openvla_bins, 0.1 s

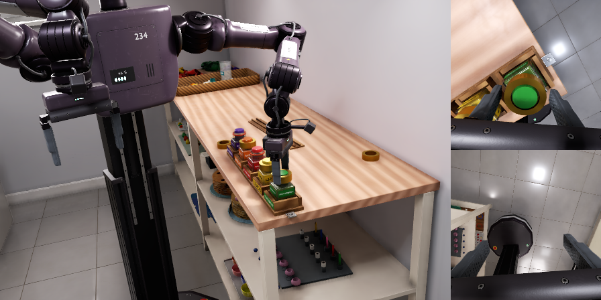R -263 0 835, 10 93 36, -86 26 -44, 110. L 161 70 1247, 10 93 36, -40 37 -84, 70. Base. Camera 639, -10 -93 -36

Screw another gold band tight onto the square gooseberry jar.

128 128 128 128 128 128 255 128 127 128 128 128 128 69 128 128 128
